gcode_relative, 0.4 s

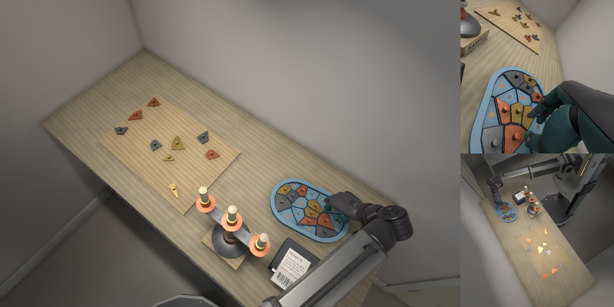R 762 29 98, 0 0 -100, 11 99 0, 19, tips 15 31 122, 23 65 123, 6 65 123, -9 32 78, -18 32 70. Base. Camera 333 53 971, 32 37 -87, 76 -65 1

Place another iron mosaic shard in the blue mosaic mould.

G91 G1 X26.8 Y39.8 Z66.9 A0.2 B0.1 C-11.3 S20.1
